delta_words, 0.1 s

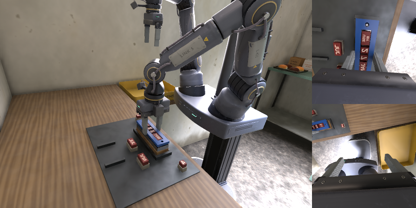R -15 92 864, 0 100 0, -41 0 91, 110. L 11 369 546, 0 100 0, 86 0 50, 47. Camera 1295, 3 43 90, 100 -7 0

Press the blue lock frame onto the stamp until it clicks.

R right 0 L down 4 tipaway 0 close 10
